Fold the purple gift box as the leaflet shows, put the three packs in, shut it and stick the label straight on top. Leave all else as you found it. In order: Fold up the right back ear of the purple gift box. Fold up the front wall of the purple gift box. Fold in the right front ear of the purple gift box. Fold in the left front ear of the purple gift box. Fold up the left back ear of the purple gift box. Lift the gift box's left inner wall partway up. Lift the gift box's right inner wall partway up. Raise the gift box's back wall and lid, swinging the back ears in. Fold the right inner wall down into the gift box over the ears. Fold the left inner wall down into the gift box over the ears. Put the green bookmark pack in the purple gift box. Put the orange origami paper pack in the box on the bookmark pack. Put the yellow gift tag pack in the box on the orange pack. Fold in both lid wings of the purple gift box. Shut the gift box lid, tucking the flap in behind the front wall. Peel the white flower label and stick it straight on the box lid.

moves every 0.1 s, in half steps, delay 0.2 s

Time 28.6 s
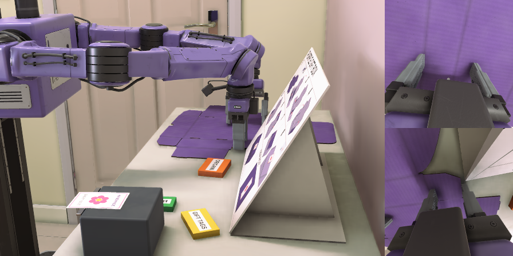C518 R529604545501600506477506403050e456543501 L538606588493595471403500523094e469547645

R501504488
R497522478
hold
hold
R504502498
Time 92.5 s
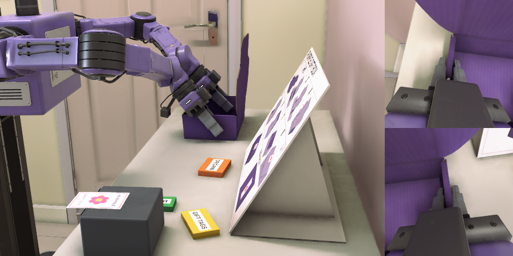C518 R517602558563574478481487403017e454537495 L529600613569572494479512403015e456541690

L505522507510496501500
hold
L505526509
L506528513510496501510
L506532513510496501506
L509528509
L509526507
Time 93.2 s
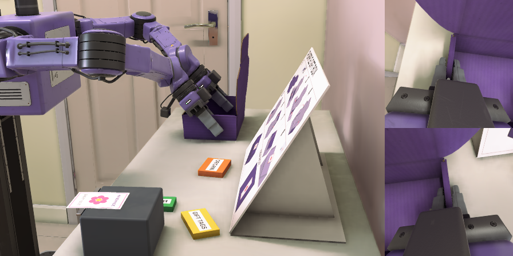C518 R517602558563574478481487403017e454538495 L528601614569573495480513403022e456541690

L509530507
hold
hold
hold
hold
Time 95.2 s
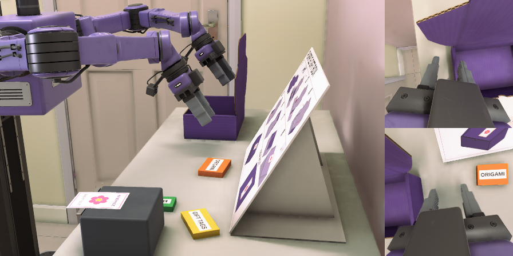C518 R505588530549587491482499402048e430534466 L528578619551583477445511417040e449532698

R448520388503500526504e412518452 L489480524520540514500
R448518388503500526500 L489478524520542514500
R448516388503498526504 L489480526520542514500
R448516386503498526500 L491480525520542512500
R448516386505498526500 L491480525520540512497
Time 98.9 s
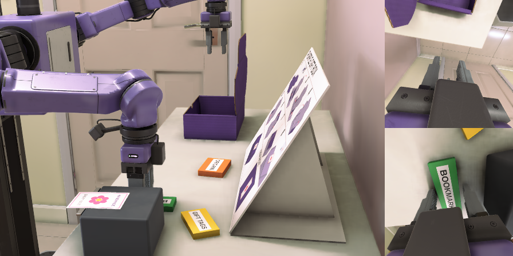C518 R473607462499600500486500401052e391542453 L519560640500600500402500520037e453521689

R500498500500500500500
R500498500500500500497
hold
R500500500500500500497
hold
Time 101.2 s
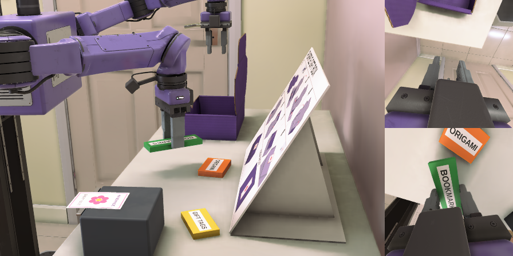C518 R489591513499600500546500411042e423534462 L519560640500600500402500520037e453521689

R538476628502454500500 Le500506502
R538478628502454498500
R540478626502456498500
R538480624502456498500
R537484620502456500500e566498595
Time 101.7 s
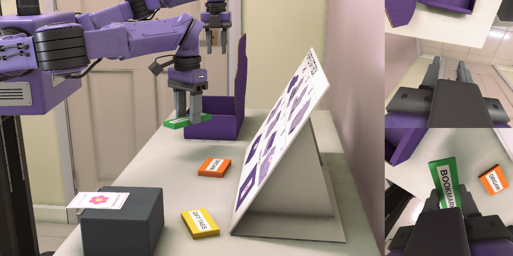C518 R497586541499600500573500432042e442531478 L519560640500600500402500520037e453522689

R537488618500456498500e561506599
R536494614500454500500e553512600
R536500610500454498500e545516599
R535508603502454500500
R534520595502458498500
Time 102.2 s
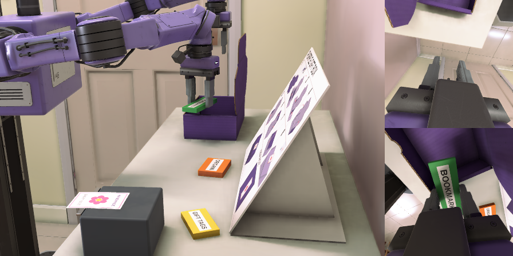C518 R506584569499600499593501464042e455531500 L519560640500600500402500520037e453522689

R532536579502470498500
R528552567
R527568555e512544565
R524580545e509550557
R518580528e502550536
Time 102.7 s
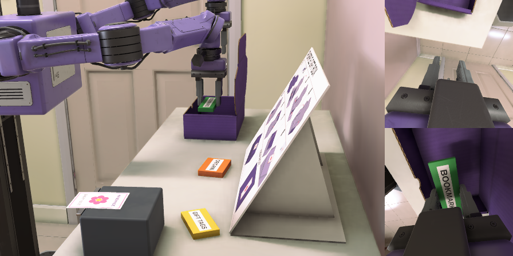C518 R511592584499600500598501480042e460537518 L519560640500600500402500520037e453522689

R509572511500500498500
R504554500
R501536496
R500518498
hold
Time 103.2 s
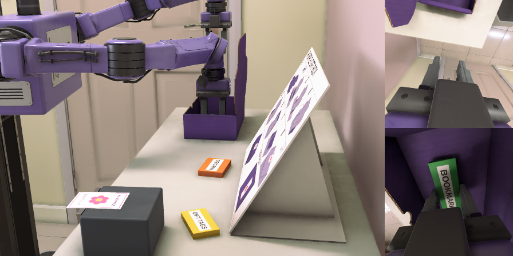C518 R514606588500600500598500480042e461545523 L519560640500600500402500520037e453522689

R500502500
hold
hold
R500502500500500500516
hold
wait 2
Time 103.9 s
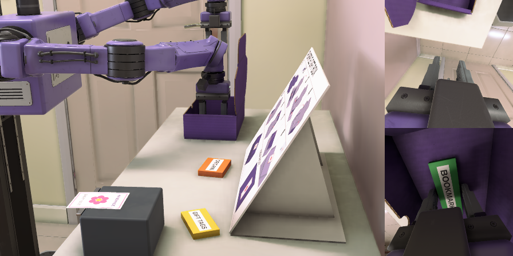C518 R514607588500600500598500480058e461545523 L519560640500600500402500520037e453522689

R500496498
R500492498
R500474498
R500444500
R498422480500502500500e499466476
R493420442
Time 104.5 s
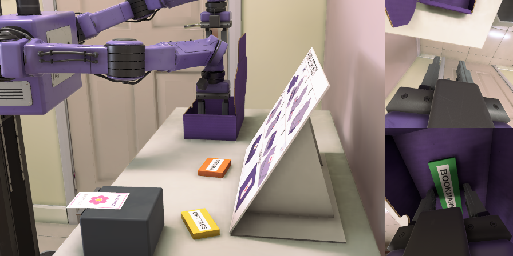C518 R514603588500600500598500480058e461543523 L519560640500600500402500520037e453522689

R488434405500504500503
R484444385500506502500
R481456381500506502505e473480393
R478468384500506502500
R475484382500504502505
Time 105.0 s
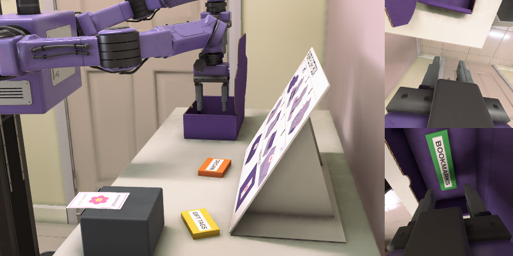C518 R512589573500600500597500477066e458535505 L519560640500600500402500520037e453522689

R475496380500506502500e454498401
R477506378498506502505e450510407
R481516379498506502500
R491522378498504500504
R499528379500504500500
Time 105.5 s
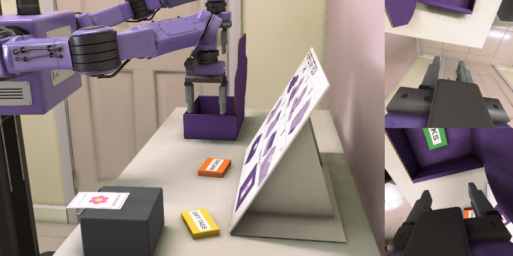C518 R507586547500600500596500474076e448536484 L519560640500600500402500520037e453522689

R509530378500506500500e453522443
R515534377500506502500e460528455
R521534376498506502500
R523536376498504500500
R520530399498504500500
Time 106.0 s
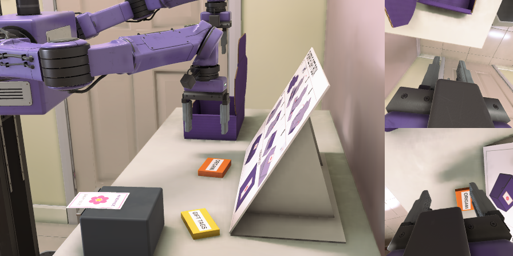C518 R507593521500600501595500470080e438541472 L519560640500600500402500520037e453522689

R512518438
hold
hold
hold
hold
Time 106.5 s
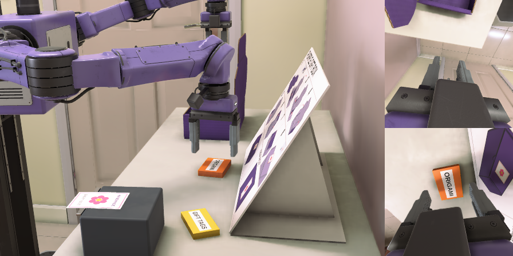C518 R511597505499600500595501468080e435542470 L519560640500600500402500520037e453522689

hold
R502530498500498500497
R504554498500498500496e500528502
R502564498500498500497
R502546500
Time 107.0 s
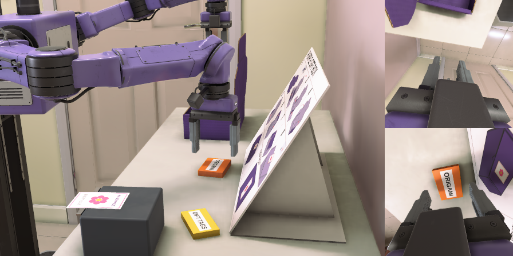C518 R511599505499600500595501468076e435543470 L519560640500600500402500520037e453522689

R500524500500498498497
hold
R498502500500500500497
hold
R500500500500500500497
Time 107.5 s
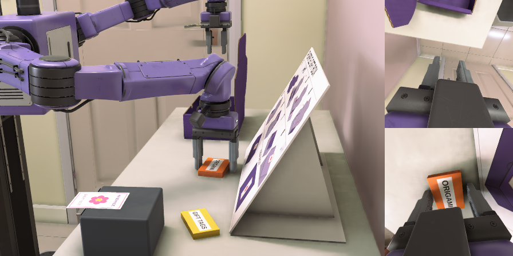C518 R511607505500600500595500470068e435546470 L519560640500600500402500520037e453522689

hold
R500498500500500500497
hold
R500500500500500500497
hold
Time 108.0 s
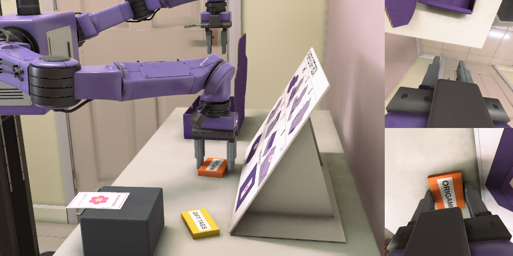C518 R511607505500600500595500469062e435546470 L519560640500600500402500520037e453522689

R500500500500500500497
hold
R500500500500500500497
R500500500
hold
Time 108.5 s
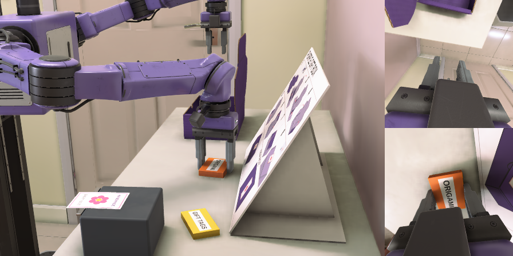C518 R511607505500600500595500470057e435546470 L519560640500600500402500520037e453522689

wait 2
R500478500
R499458506
R491442541
R480444581500496500500e516476512
R474448612e525480523
R475452622500494500500e532482530
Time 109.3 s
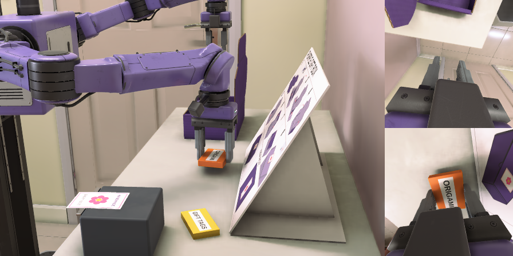C518 R510599511500600500595500470057e436543471 L519560640500600500402500520037e453522689

R479452622500494500500e539476541
R483456623e547474553
R493460622500494502500e550474562
R503462625e553476574
R513468623502494500500
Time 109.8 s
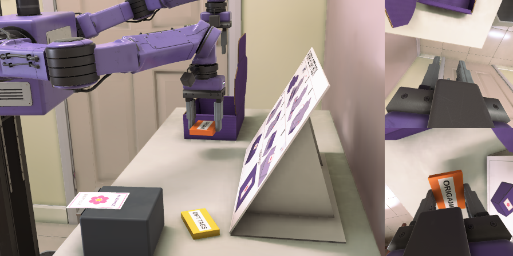C518 R506589540500600499597500474057e444538480 L519560640500600500402500520037e453522689

R519476625502494500500
R523488622e546488597
R525500622500496500500e543500605
R525516620500496498500e538510608
R522534616500494498500e529522605
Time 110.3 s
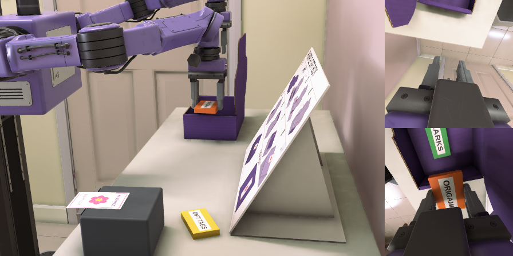C518 R510585564499600500597501477057e456534500 L519560640500600500402500520037e453522689

R518554613
R513568603502498500500
R509572571
R504570536
R503554506e501532506 Le500500500
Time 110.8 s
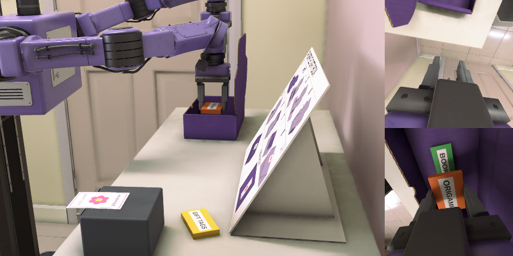C518 R513596587499600499598501480057e461539522 L519560640500600500402500520037e453522689

R502536498e497526494
R500518498
hold
hold
hold
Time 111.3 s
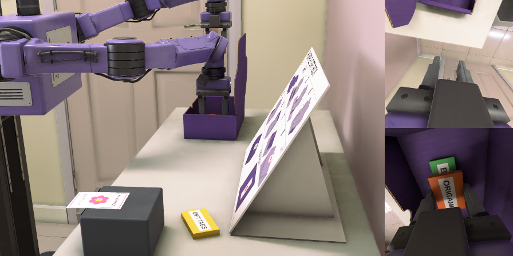C518 R514603588499600500598501480057e461544523 L519560640500600500402500520037e453522689

hold
R500500498500500500516
hold
hold
hold
R500498500
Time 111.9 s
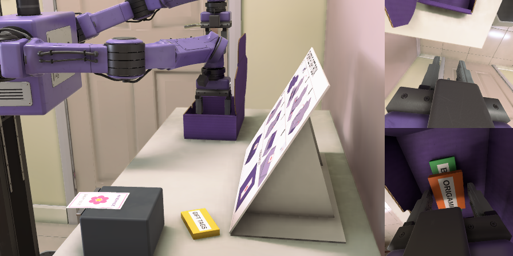C518 R514603588499600500598501480073e461544523 L519560640500600500402500520037e453522689

R500494500
R500474500
R500442500
R497426478500498500500
R490428437500494500500e494466434
R485446397500490500500e485476397
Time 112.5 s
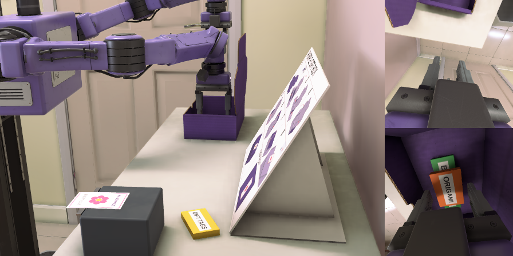C518 R514596587500600500598500480073e461540522 L519560640500600500402500520037e453522689

R481458375500488500500e477484382
R476468370500488500500e467490379
R472476370500488502500e462498386
R474484372500488502500e457502395
R478492370498486502500e447506398
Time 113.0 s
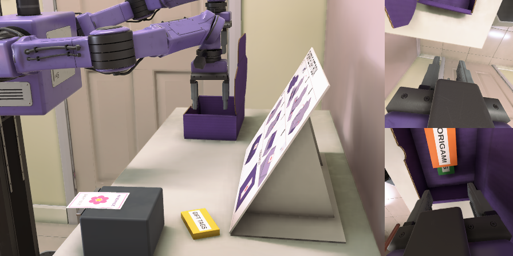C518 R509586563500600500599500488073e455536499 L519560640500600500402500520037e453522689

R482500367498486502500e446512408
R484504367498488500500
R486508367500488500497
R486510369500488500500e436518425
R490512368500488502500
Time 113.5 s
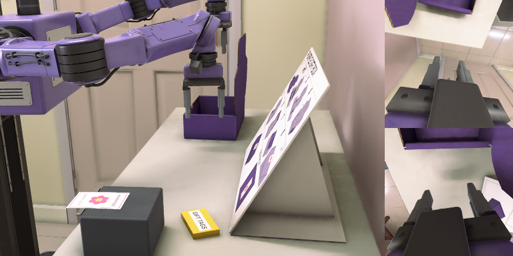C518 R505586532500600500600500498070e443538478 L519560640500600500402500520037e453522689

R490514368498488502500
R492516366498488502500
R492514368498488500500e442512457
R494514368500488500500e443516463
R494514368500488500500e450516468
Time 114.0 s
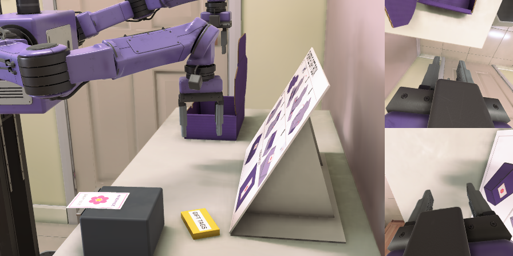C518 R503589507500600500600500507070e430541466 L519560640500600500402500520037e453522689

R494516368500488500500e450512472
R494516368498488500500e457508477
R494516368498488500500e464508482
R494516368498488500500e470504486
R494518368498488500500e479506491
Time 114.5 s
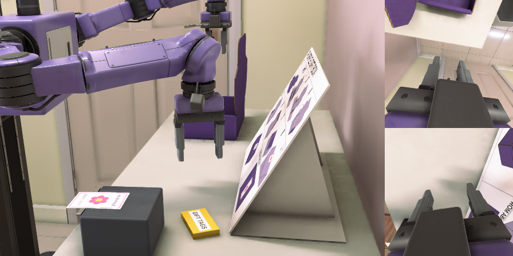C518 R502592478500600500599500516070e420544460 L519560640500600500402500520037e453522689

R494518370500488500500e485506494
R496516370500488500500e494508499
R496516370500488498500
R499514393498490498500
R498508436
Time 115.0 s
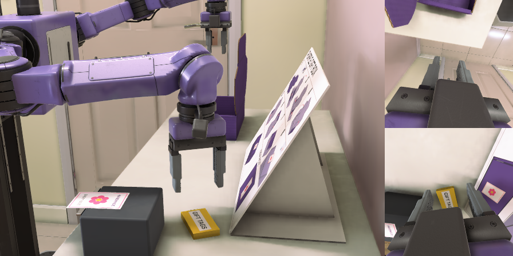C518 R500596447500600501597500526070e417545459 L519560640500600500402500520037e453522689

hold
hold
hold
R500500500500500500500
hold
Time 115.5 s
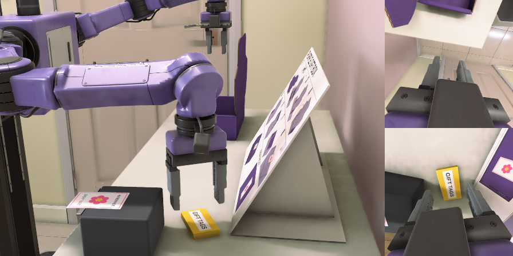C518 R500597441500600500596500528070e418545459 L519560640500600500402500520037e453522689

hold
hold
R506528497500500500497
R509554493500500500496
R507564493
R505548495
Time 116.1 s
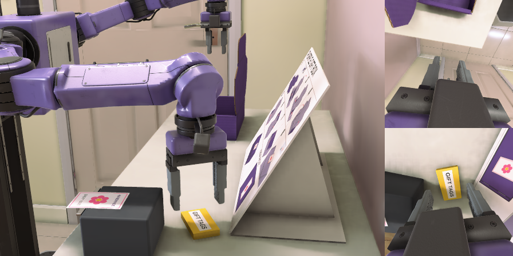C518 R500599441500600500596500527070e419546460 L519560640500600500402500520037e453522689

R500524498
R498508500
R500500500500500500497
hold
R500500500500500500497
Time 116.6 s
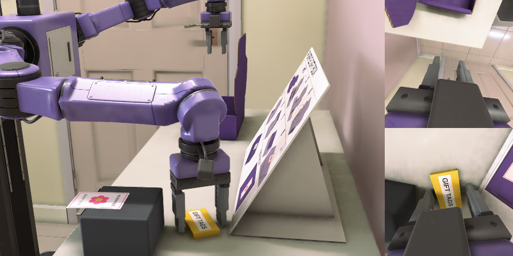C518 R501607440500600500596500528063e420548460 L519560640500600500402500520037e453522689

hold
R498498500500500500497
R500498500
R500500500500500500497
hold
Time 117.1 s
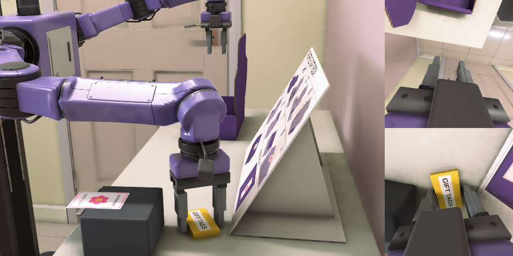C518 R501607440499600500596501528057e420548460 L519560640500600500402500520037e453522689

R500500500500500500497
hold
R500498500500500500497
hold
R500500500500500500497
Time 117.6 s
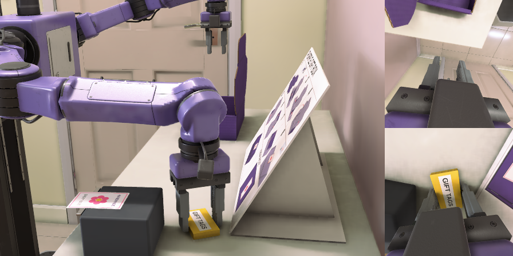C518 R501607440499600500596501528048e420548460 L519560640500600500402500520037e453522689

R500500500
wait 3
R500478500
R501460508
R501452542500504498500e491492493
R500464585500508500500
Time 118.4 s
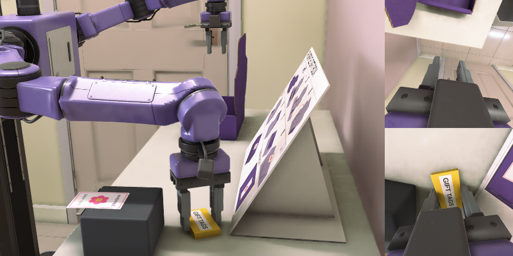C518 R501604440499600500596501528046e420547460 L519560640500600500402500520037e453522689

R502472615500512500500
R504476627500514500500
R504478629500514500500
R502478629500514500500e515496506
R504478629502514502500
